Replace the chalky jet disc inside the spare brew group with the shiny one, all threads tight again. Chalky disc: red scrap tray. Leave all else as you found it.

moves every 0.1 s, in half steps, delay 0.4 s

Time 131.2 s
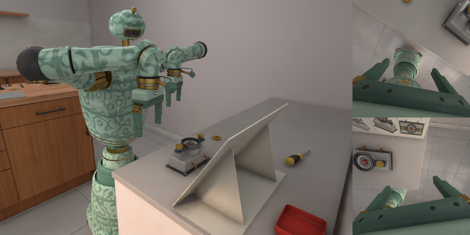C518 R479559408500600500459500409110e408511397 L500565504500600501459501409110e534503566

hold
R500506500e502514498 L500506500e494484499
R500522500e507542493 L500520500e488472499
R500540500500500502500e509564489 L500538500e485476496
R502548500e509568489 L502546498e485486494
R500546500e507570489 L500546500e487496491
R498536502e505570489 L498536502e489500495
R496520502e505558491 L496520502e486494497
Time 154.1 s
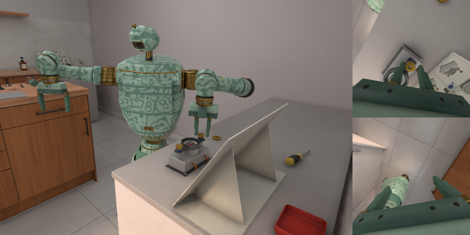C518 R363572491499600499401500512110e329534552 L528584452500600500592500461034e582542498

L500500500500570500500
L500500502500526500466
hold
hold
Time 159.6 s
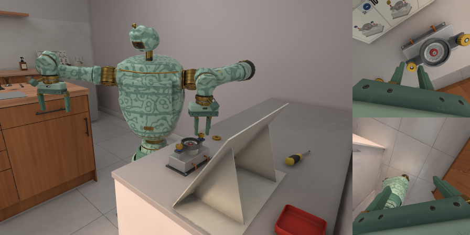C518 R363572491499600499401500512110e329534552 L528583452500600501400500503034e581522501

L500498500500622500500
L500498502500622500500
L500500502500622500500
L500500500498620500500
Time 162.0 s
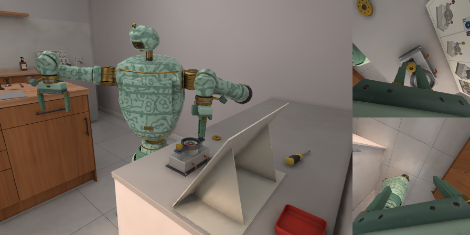C518 R363572491499600499401500512110e329534552 L528583452500600501506501400025e580550497

L502498498500378498500
L502498498500374498500
L502496498500376500500
L502496498500376500500
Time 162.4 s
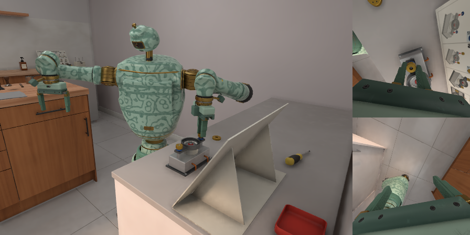C518 R363572491499600499401500512110e329534552 L528583452500600501535501406025e580548497

L502496498500378500500
L504496498500378500500
L504496498500376498500
L504496498500374498500
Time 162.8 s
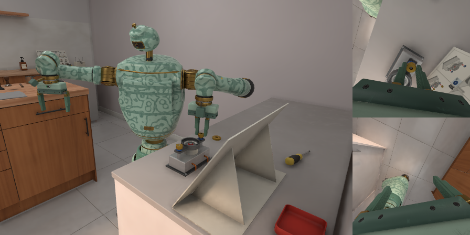C518 R363572491499600499401500512110e329534552 L528583452500600500595500469025e581543498

L504496498500376500500
L504496498500376498500
L504496498500376498500
L504496498500376500500
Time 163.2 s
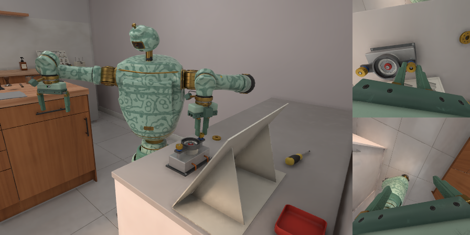C518 R363572491499600499401500512110e329534552 L528583452500600500584500555025e582538499

L504496500500378500500e498470504
L506496499502376500500
L504496500502376500500
L504496500502376500500
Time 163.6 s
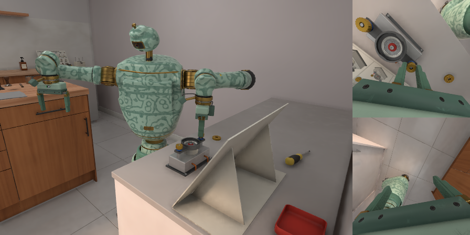C518 R363572491499600499401500512110e329534552 L528583452500600500509500600025e582533499

L504494502502378500500
L504494502500374500500
L504494502500374500500
L504494502500376500500e492468505
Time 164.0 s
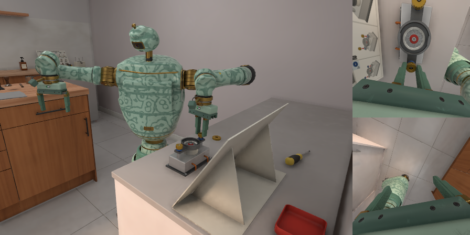C518 R363572491499600499401500512110e329534552 L528583452500600500428500570025e582528500

L502494502500376500500
L502494502500374502500
L502494502500376502500
L502494502500396500500e501488506
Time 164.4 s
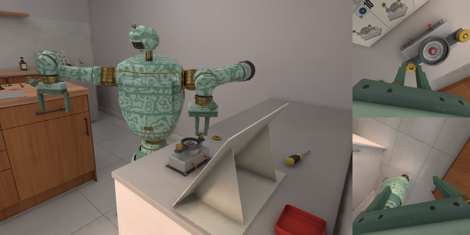C518 R363572490499600499401500512110e329534552 L528583452500600500401500488025e581523501

L502494502500440500500
hold
hold
L502494502498500500510
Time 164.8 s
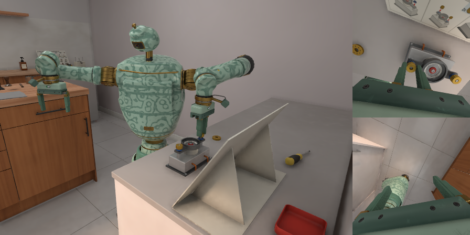C518 R363572490499600499401500512110e329534552 L528583452500600500447501415024e579517502

L500494502
hold
hold
L500500500500504500500
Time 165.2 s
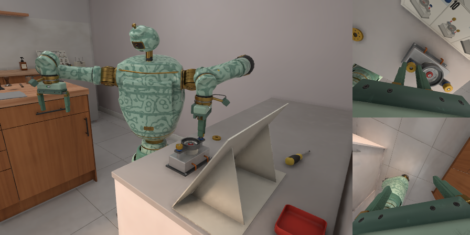C518 R363572490499600499401500512110e329534552 L528583452500600501462501408024e579517502

L500500500500538500500
L500500500500580500500
L500500500500606498500
L500500500500612498500
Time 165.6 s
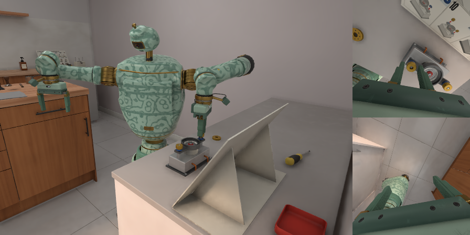C518 R363572491499600499401500512110e329534552 L528583452500600500462500408034e579517502

L500500502500610500500
L502500502500612500500
L502498500500612500500
L500498500500614500500
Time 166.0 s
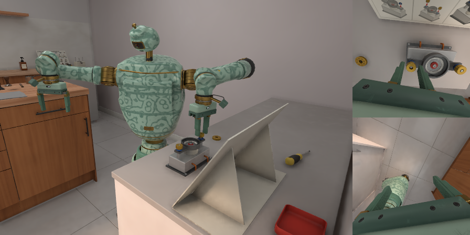C518 R363572491499600499401500512110e329534552 L528583452500600500417500445034e580520501

L500500502500610498500
L500500502500612498500
L500500500500612500500e502516498
L500500500500612500500
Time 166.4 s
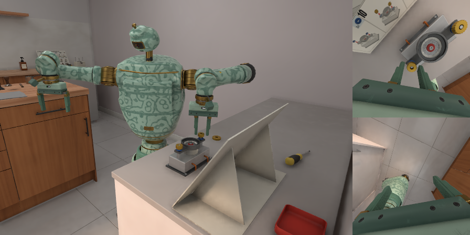C518 R363572491499600499401500512110e329534552 L528583452500600500403500524034e581526500

L500498502500612500500
L500500502500612500500
L500500500498610500500
L500500500498608500500
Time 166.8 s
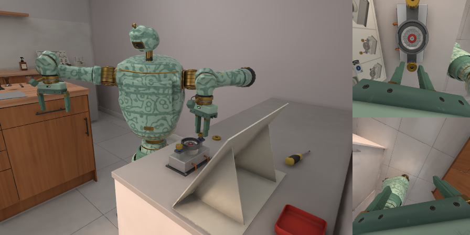C518 R363572491499600499401500512110e329534552 L528583452500600500452500588034e582530500

L500498502500576500500
L500500502500530500465
hold
hold
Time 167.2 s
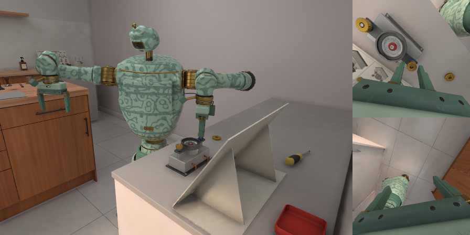C518 R363572491499600499401500512110e329534552 L528583452500600500532500595034e582534499

hold
L500498500500496500500
L500498500500462500500
L500498500500420500500
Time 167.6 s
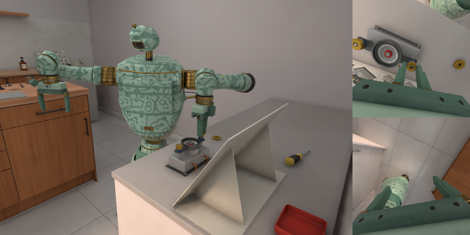C518 R363572491499600499401500512110e329534552 L528583452500600500554500584025e582536499

L500498500500396500500
L500498500500390500500
L500498500500386500500
L500498500500388500500
L500498498500386500500e494470501
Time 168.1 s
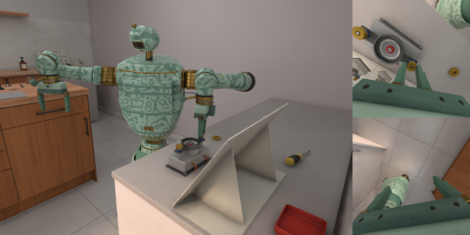C518 R363572491499600499401500512110e329534552 L528583452500600500527500596025e582535499

L500498498500388500500
L500498498500388500500
L500498498500386502500
L500498498500388502500
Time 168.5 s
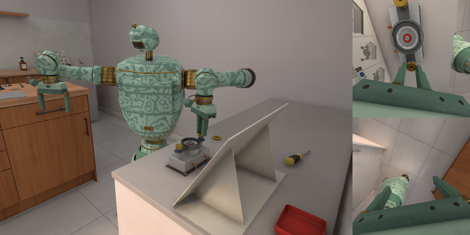C518 R363572491499600499401500512110e329534552 L528583452500600500448500585025e582531500

L502498498500386500500
L502496498498386500500
L502496498498388500500
L502494498498388500500
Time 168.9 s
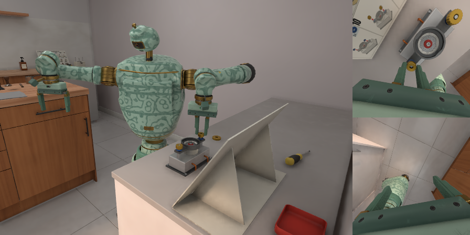C518 R363572491499600499401500512110e329534552 L528583453500600500402500520025e581525500

L502492498500390500500
L502494498500424500500
L502496500498468500500
L504498500
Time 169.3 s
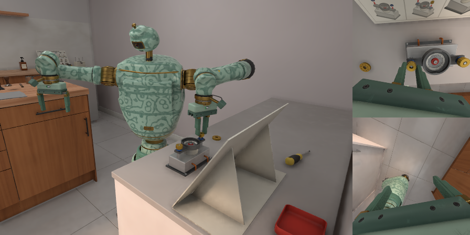C518 R363572491499600499401500512110e329534552 L528583452500600500419500441025e580521501

hold
L502496500
L502480500500502498500
L502458502500506498500
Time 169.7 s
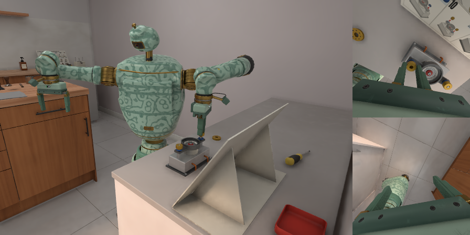C518 R363572491499600499401500512110e329534552 L528582452500600500462500408025e579517502

L506452519500530498500
L510462541500560500500
L514478555500584500500
L515492563502600500500
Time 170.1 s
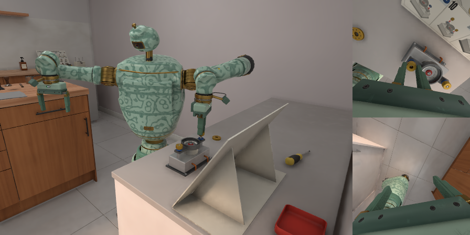C518 R363572491499600499401500512110e329534552 L528581452500600500462500408025e579516502

L515498569502608498500
L516500571502610498500
L516500571502608498500
L515504567502604500500e528526537
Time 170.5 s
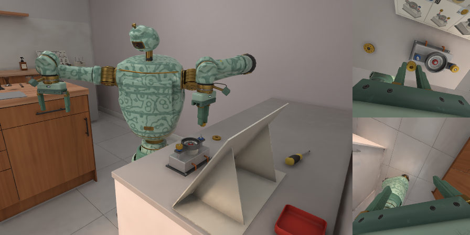C518 R363572491500600499401500512110e329534552 L530573459500600499430499429025e584517507

L512526553502586500500
L508552539502560500500
L504580522500532500500
L503598508500512500500
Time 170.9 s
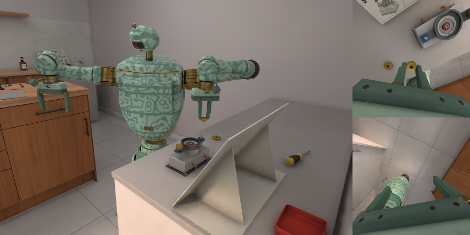C518 R363572491500600499401500512110e329534552 L533573474500600499400500500025e591524515

L502598502
L500586500
L500562500498500500500
L500538500
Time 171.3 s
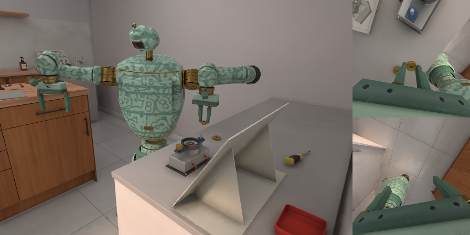C518 R363572491500600499401500512110e329534552 L534583482500600500410500544025e596531520

L500524502
L500520502
L500512500
L500504500
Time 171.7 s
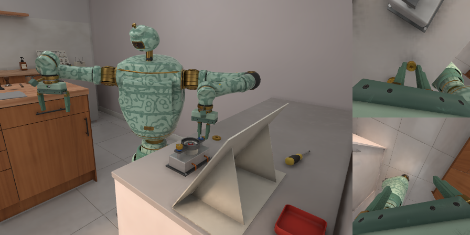C518 R363572491499600499401500512110e329534552 L535601482500600501411500546025e596537519

hold
hold
L500500500500500500510
L500500500500500500509
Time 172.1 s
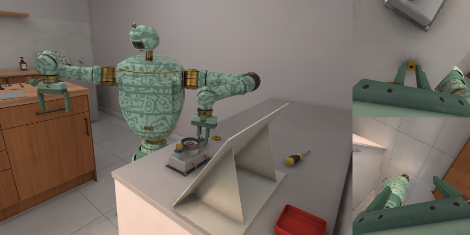C518 R363572491499600499401500512110e329534552 L535605482500600500411500546025e596538518

hold
L500500502
L500492502
L500470502
L500442500
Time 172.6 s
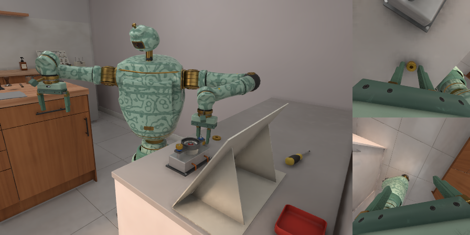C518 R363572491499600499401500512110e329534552 L535605482500600500411500546034e596538518

L500416500
Re498500500 L498400500500502500500e498462504
L498394498500506500500
L493408491502520500500
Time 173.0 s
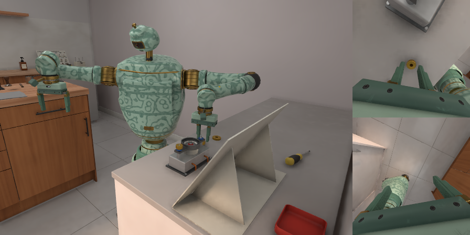C518 R363572491499600499401500512110e329534552 L535601482500600500411500546034e596538519

L485438475502546500500
L477464458500572498503
L472484449500592498500
L468492445500602500500
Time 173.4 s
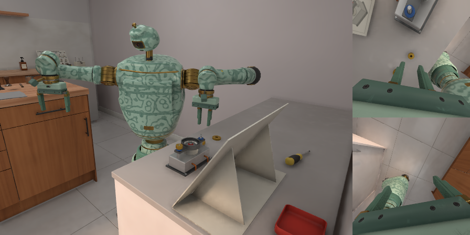C518 R363572491499600499401500512110e329534552 L534581482500600499413500549034e596531520

L468496443500602500500
L468496443498604500500
L468496443498604500500
L470496443498604500500
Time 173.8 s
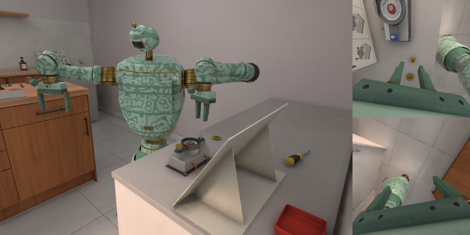C518 R363572491499600499401499512110e329534552 L529574473500600500452500588037e591526512

L470496443498604500500e459512456
L470496443498602500500
L470494441498604500500
L470496443498604502500
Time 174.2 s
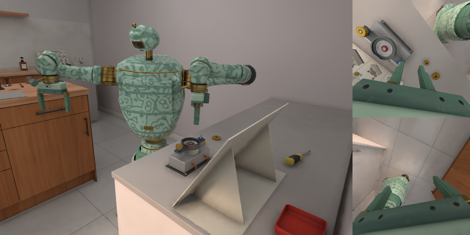C518 R363572491499600499401499512110e329534552 L523573460500600501526499596037e582528501

L470496443498604502500
L470496443498602500500
L468496443496602500500
L470498445496600500500
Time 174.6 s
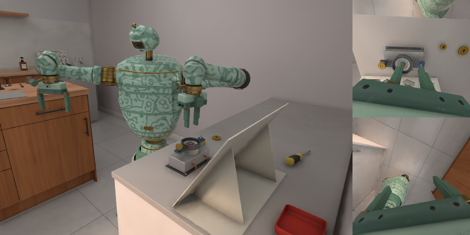C518 R363572491499600499401499512110e329534552 L516572448500600501586499551037e573531492

L475498452498590500500
L479498458498576500500e452512481
L485498471498552500500e466502487
L492496483498532500500
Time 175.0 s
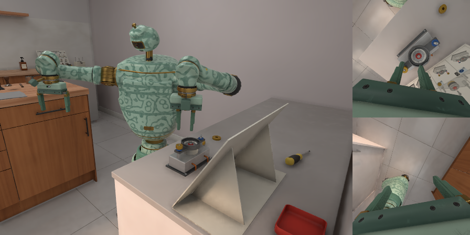C518 R363572491499600499401499512110e329534552 L509571435500600501597500478037e561537483

hold
hold
L500500502498500500500
hold
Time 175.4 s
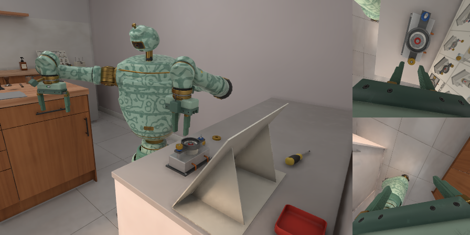C518 R363572491499600499401499512110e329534552 L505571427500600501575500434037e550540479

hold
hold
hold
hold
